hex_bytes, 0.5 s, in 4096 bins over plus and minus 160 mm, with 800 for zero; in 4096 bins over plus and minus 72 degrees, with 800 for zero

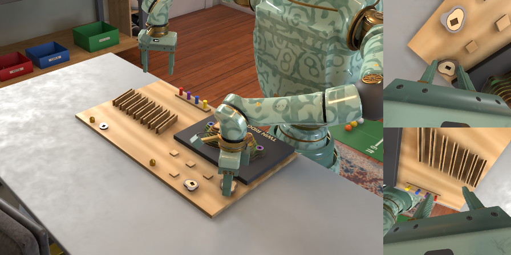R -88 613 1230, 0 100 0, -99 0 13, 71. L 112 722 817, 0 100 0, 17 0 99, 47. Base. Camera 755, 2 56 83, 100 -3 0

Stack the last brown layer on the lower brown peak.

8008008008008008005B08A7BDE4FB82A81E4F1A98800800800
